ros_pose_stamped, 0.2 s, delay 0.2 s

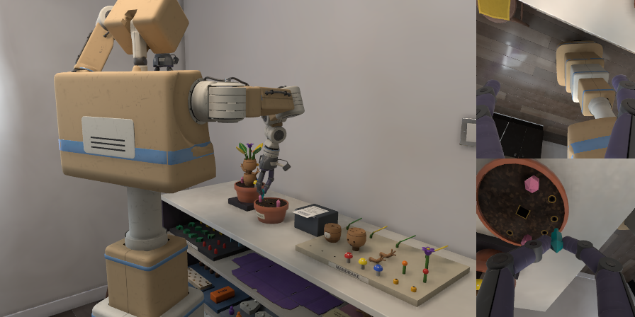R 490 -153 130, 2 21 -98, -100 10 0, 9, tips 0 -12 146, 0 13 146. L 404 246 505, 0 0 -100, 0 -100 0, 126, tips 0 75 146, 0 -74 147. Base. Camera -841 -809 565, 85 49 -20, 50 -87 -1
right_pose: {position: {x: 0.4897, y: -0.1528, z: 0.1304}, orientation: {x: -0.667, y: 0.737, z: 0.072, w: 0.078}}
right_gripper: {position: 0.0086}
right_thumb: {thumb_x: 0.0000, thumb_y: -0.0117, thumb_z: 0.1459}
right_index: {index_x: 0.0000, index_y: 0.0134, index_z: 0.1462}
left_pose: {position: {x: 0.4038, y: 0.2459, z: 0.5048}, orientation: {x: -1.000, y: 0.000, z: 0.001, w: 0.000}}
left_gripper: {position: 0.1261}
left_thumb: {thumb_x: 0.0000, thumb_y: 0.0745, thumb_z: 0.1460}
left_index: {index_x: 0.0000, index_y: -0.0741, index_z: 0.1465}
base: {forward: 0.0000, left: 0.0000, turn_left: 0.000}

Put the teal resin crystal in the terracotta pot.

right_pose: {position: {x: 0.4927, y: -0.1510, z: 0.1070}, orientation: {x: -0.667, y: 0.737, z: 0.069, w: 0.081}}
right_gripper: {position: 0.0000}
right_thumb: {thumb_x: 0.0000, thumb_y: 0.0007, thumb_z: 0.1407}
right_index: {index_x: 0.0000, index_y: -0.0057, index_z: 0.1381}
left_pose: {position: {x: 0.4036, y: 0.2450, z: 0.5050}, orientation: {x: -1.000, y: 0.000, z: 0.001, w: 0.001}}
base: {forward: 0.0002, left: 0.0002, turn_left: 0.001}
